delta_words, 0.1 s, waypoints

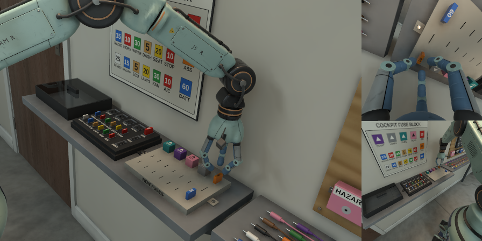R 156 482 732, 0 100 0, -70 0 71, 27, tips 0 -22 146, 19 11 147, -19 11 147. Base. Camera 552, 5 44 90, 99 -11 0

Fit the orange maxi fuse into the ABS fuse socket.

R down 8 tipaway 0 close 1i500500500m500500500 B500500500
